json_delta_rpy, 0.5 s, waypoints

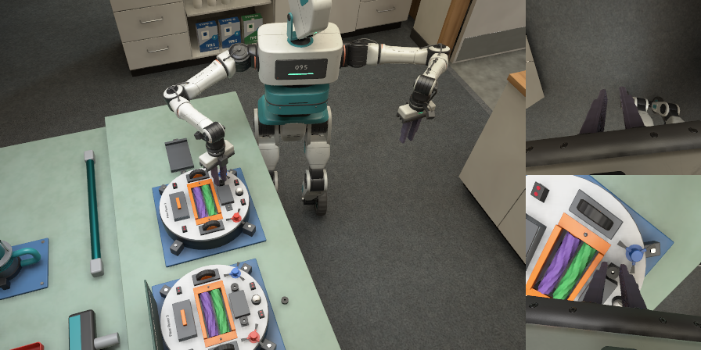R 478 -332 110, 0 0 -100, -65 76 0, 24. L 382 399 208, 0 0 -100, 32 -95 0, 25. Base. Camera 1573 -201 1440, -64 2 -77, 4 100 -1

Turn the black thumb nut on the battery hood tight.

{"right": {"position": {"x": -1.4, "y": 2.8, "z": -1.1}, "rotation": {"roll": 0.0, "pitch": -0.2, "yaw": -20.4}, "grip": 0.00}, "left": {"position": {"x": 0.0, "y": 0.0, "z": -0.1}, "rotation": {"roll": -0.1, "pitch": -0.1, "yaw": 0.0}}}
